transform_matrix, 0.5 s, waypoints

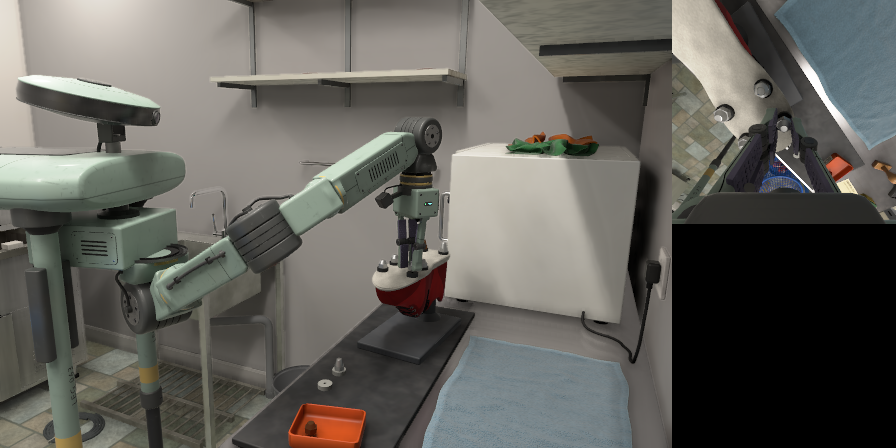R 733 102 1124, 0 0 -100, 61 -79 0, 16. Base. Camera 779 -895 1406, -19 96 -21, 98 20 0
matrix: 0.792 0.610 -0.005 0.733 0.610 -0.792 0.001 0.102 -0.003 -0.004 -1.000 1.124; gripper: 0.016
base: 0.000 0.000 0.000

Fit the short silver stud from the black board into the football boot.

matrix: 0.823 0.568 0.000 0.732 0.568 -0.823 0.001 0.102 0.001 -0.001 -1.000 1.119; gripper: 0.000
